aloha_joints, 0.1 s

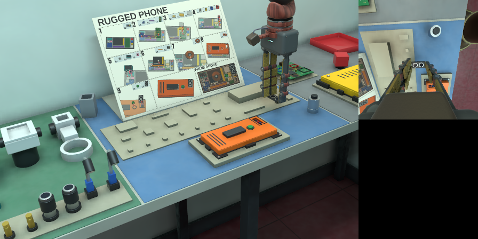R joints -24 27 28 107 0 18 108, 470 196 61, 0 0 -100, -99 -11 0, 41. Torso joints 256. Camera -375 778 545, 83 -29 -48, -36 -93 -6
[-0.419, 0.464, 0.483, 1.869, -0.006, 0.321, 1.883, 0.31, 0.256]

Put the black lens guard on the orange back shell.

[-0.516, 0.456, 0.490, 1.880, 0.047, 0.317, 1.929, 0.30, 0.256]
